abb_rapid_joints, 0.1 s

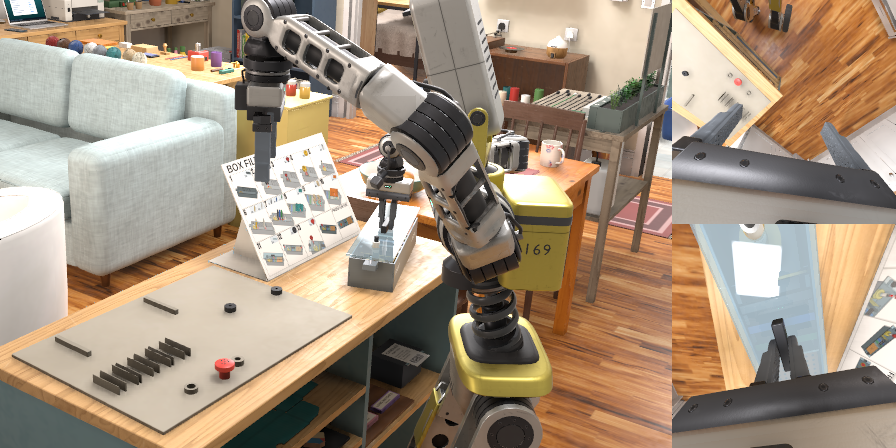R joints 101 129 -105 106 -99 85 -97, 143 -590 110, 1 -1 -100, 97 -25 1, 14. L joints 154 36 -122 78 -45 111 -144, 392 242 511, 0 0 -100, 0 100 0, 110. Torso joints 448. Base. Camera 303 1457 878, -1 -94 -35, -100 0 5
T_ROB_R: MoveAbsJ [101.0,129.2,-105.3,106.4,-98.6,84.9,-97.1], vmax, fine, tool0;
T_ROB_R: g_MoveTo 13.6;
T_ROB_L: MoveAbsJ [153.7,36.2,-121.8,77.8,-44.9,111.4,-144.5], vmax, fine, tool0;
T_ROB_L: g_MoveTo 110.0;
Set_torso [448.5];
Set_base [0.0,0.0,0.0];

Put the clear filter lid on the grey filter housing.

T_ROB_R: MoveAbsJ [102.2,129.4,-106.3,106.2,-99.4,84.9,-97.3], vmax, fine, tool0;
T_ROB_R: g_MoveTo 0.5;
T_ROB_L: MoveAbsJ [153.7,36.3,-121.8,77.8,-44.9,111.4,-144.5], vmax, fine, tool0;
